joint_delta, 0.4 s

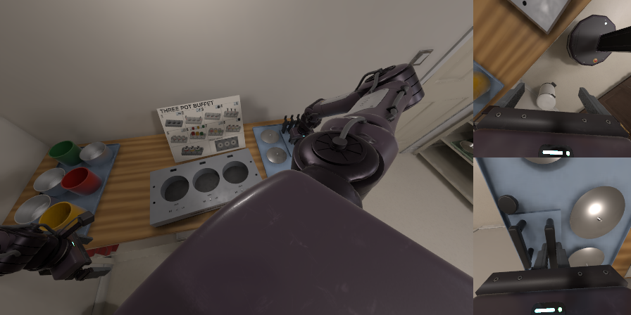R joints 76 96 -130 70 -27 13 -66, 234 -718 71, 16 -13 -98, 64 77 0, 15. L joints 110 41 -128 112 -61 5 -113, 436 192 215, 0 -1 -100, -100 -1 0, 110. Torso joints 922. Base. Head -49 55. Camera 102 -58 762, 37 -43 -82, -76 -65 0

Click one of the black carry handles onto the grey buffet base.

R436555646545418482457485 L499500502499498500500500 B500500500
